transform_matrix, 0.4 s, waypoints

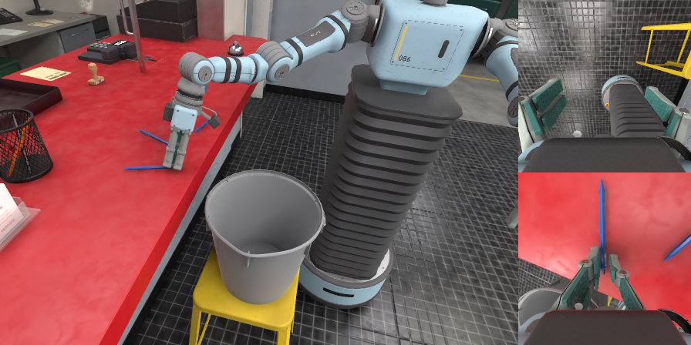R 499 -595 952, 28 -21 -94, -92 -35 -20, 14. L 551 213 994, 0 0 -100, 0 -100 0, 120. Camera 1061 -282 1403, -78 -13 -61, -22 97 7
right matrix: 0.285 -0.917 0.280 0.499 -0.915 -0.348 -0.206 -0.595 0.287 -0.197 -0.938 0.952; gripper: 0.014
left matrix: 1.000 0.000 0.001 0.551 0.000 -1.000 -0.001 0.213 0.001 0.001 -1.000 0.994; gripper: 0.120

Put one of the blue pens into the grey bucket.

right matrix: 0.285 -0.916 0.282 0.502 -0.917 -0.346 -0.198 -0.594 0.279 -0.202 -0.939 0.947; gripper: 0.000
left matrix: 1.000 0.000 0.000 0.552 0.000 -1.000 0.000 0.212 0.000 0.000 -1.000 0.993
